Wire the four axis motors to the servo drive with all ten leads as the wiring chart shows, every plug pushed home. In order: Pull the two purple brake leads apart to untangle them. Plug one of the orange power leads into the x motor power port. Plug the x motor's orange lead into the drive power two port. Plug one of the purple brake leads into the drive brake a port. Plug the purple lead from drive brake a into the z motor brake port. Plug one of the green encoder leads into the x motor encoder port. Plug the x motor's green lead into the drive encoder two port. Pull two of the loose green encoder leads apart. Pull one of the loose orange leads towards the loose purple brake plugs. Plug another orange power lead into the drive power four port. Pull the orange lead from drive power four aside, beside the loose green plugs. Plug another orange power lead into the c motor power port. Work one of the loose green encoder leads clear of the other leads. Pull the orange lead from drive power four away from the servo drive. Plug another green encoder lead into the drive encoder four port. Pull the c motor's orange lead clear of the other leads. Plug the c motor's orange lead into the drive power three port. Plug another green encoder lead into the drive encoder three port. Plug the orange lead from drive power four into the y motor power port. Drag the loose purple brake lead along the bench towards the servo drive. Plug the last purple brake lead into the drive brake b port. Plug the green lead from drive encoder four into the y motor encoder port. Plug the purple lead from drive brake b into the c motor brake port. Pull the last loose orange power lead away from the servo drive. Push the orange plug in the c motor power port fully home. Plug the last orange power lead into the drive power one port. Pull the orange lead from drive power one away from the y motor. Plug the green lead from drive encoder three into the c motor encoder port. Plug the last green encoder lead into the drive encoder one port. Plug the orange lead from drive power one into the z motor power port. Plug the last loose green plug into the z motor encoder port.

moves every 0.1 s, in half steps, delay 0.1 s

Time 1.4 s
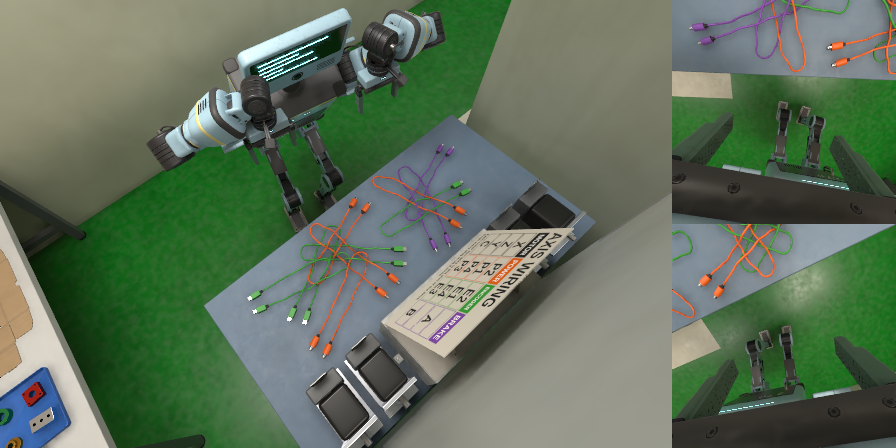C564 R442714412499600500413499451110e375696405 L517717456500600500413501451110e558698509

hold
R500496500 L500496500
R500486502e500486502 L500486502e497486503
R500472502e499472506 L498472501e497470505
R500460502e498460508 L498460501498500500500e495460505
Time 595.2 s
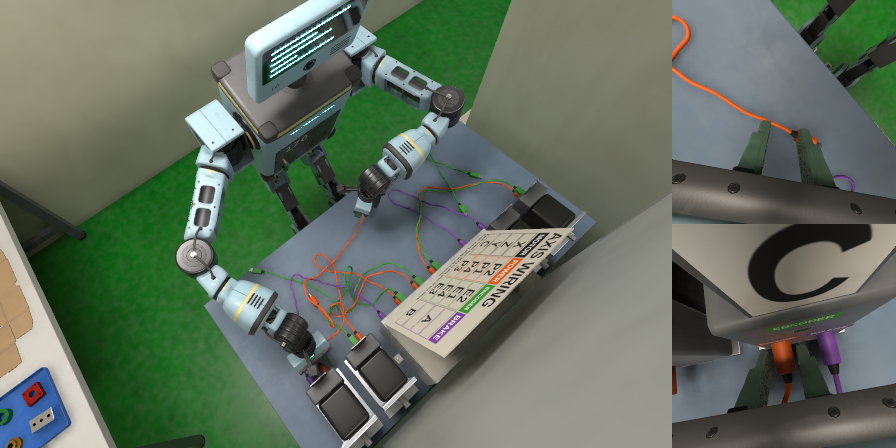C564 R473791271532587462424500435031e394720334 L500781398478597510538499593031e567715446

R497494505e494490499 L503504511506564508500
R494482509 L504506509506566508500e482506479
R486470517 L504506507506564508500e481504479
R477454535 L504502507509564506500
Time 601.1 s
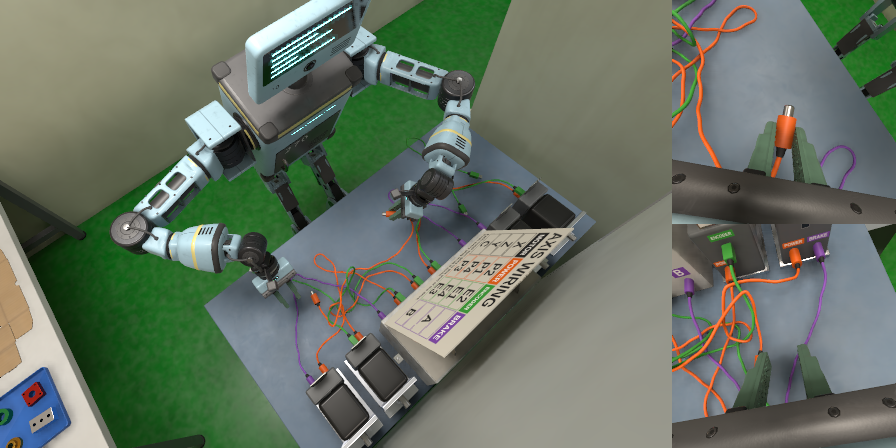C564 R450768317537582457424500435031e354712350 L527768386450587498494499600019e577711462

L526500480500436500500e516486537
L528500480498438500500e513478532
L528500480498438500500
L528500480500436500500
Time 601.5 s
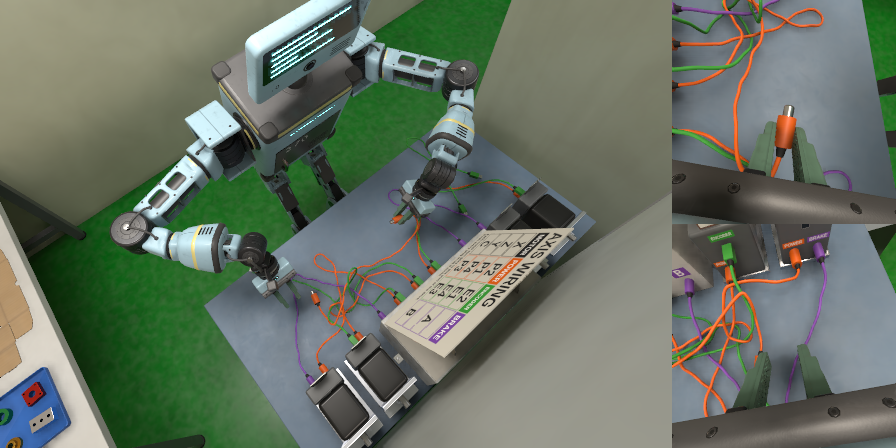C564 R450768317537582457424500435031e354712350 L532769382456587477454500589019e579709467

L527500482502436500500
L529498482500438500500
L529500482500436500500e498466501
L531500485500436500500
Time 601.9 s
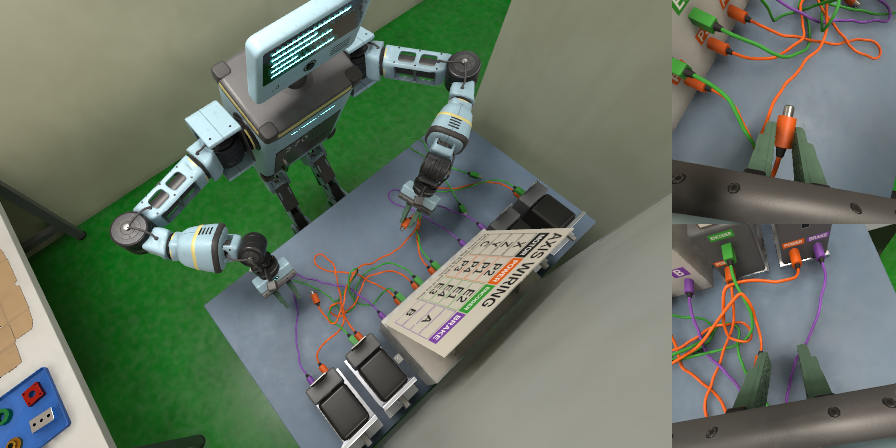C564 R450768317537582457424500435031e354712350 L539769377474586457415500552019e580702471

L531500485500436500500
L531502485502436500500
L532508485502436500500
L537518484500436500500
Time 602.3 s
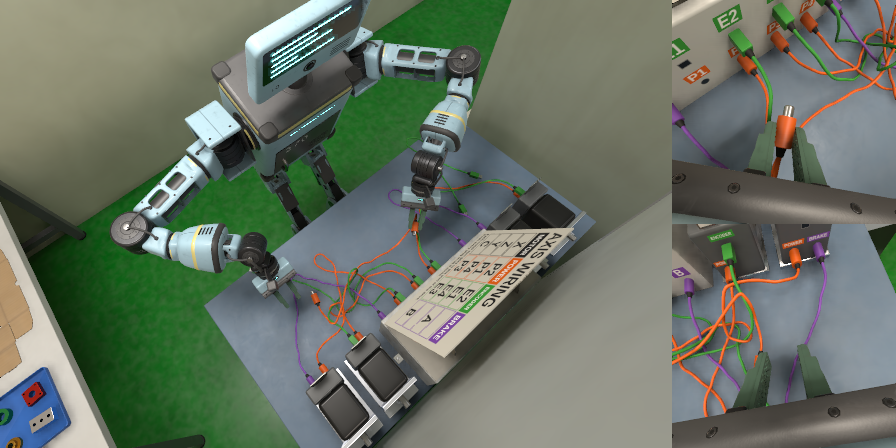C564 R450768317537582457424500435031e354712350 L546769374496587450400500507019e578699468

L544538482500436500500e486514464
L548554479500436500500e482524454
L550562479500440498500
L550562479500444498500
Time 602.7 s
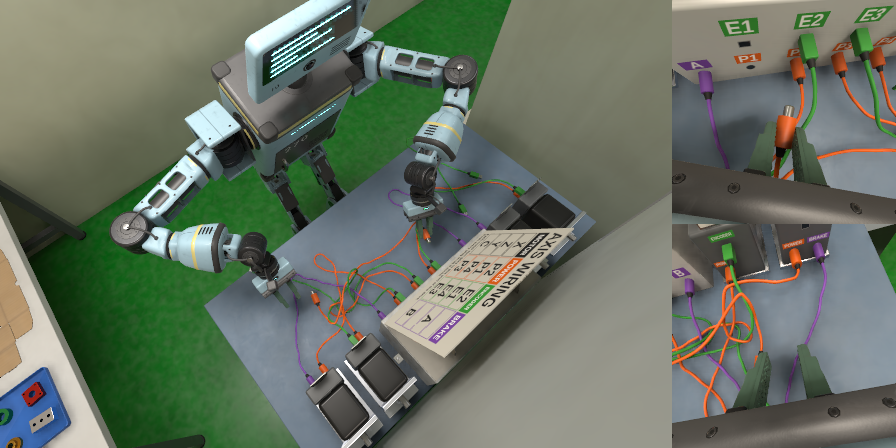C564 R450768318537582457424500435031e354712350 L555778369520587454408500460019e575705459

L546554474500458500500
L538546472500474500500
L526532478500488500500
L514518485500496500500
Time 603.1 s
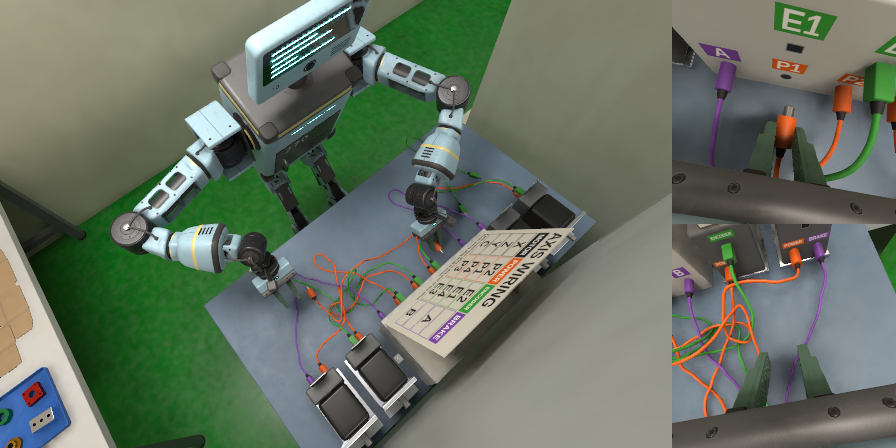C564 R450768317537582457424500435031e354712350 L564790364532587462422501437019e571713452

L506508493
hold
hold
hold
L505500497498500500500
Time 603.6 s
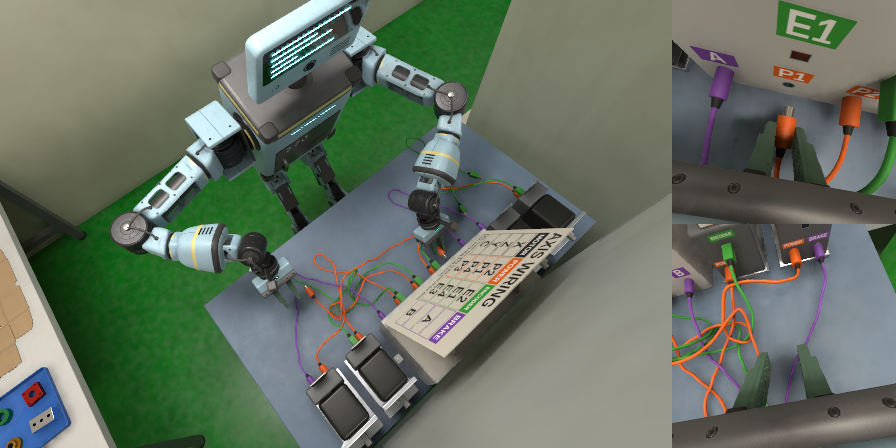C564 R450768317537582457424500435031e354712350 L566791363532587462423501436019e571713451

L507498496
L508498494498498500500
L508498494e497494495
L510500494
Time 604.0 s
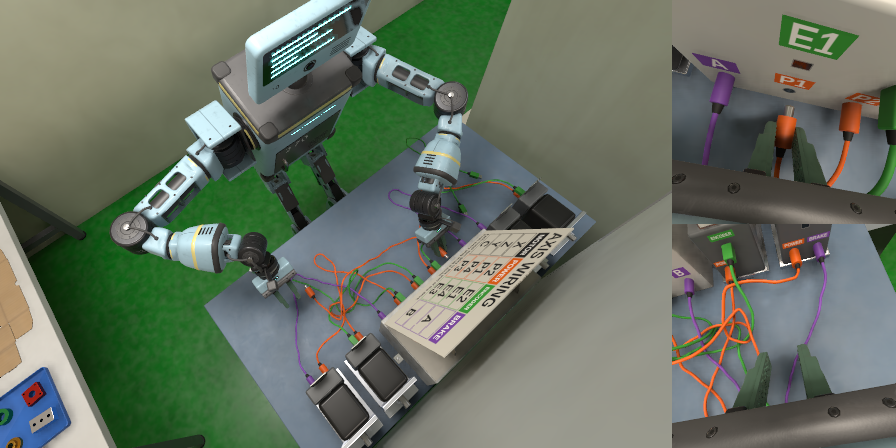C564 R450768318537582457424500435031e354712350 L567791362532586461423500436019e571714451

L512498495498498500500
L510500494
L510500494
L508500494
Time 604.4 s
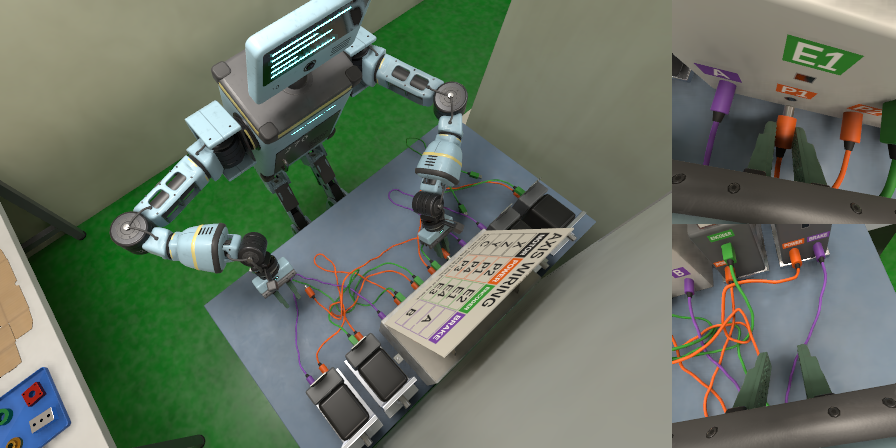C564 R450768318537582457424500435031e354712350 L569791360533586461424499435019e570713450

L506500491
L506500491
L506500491
L506500493
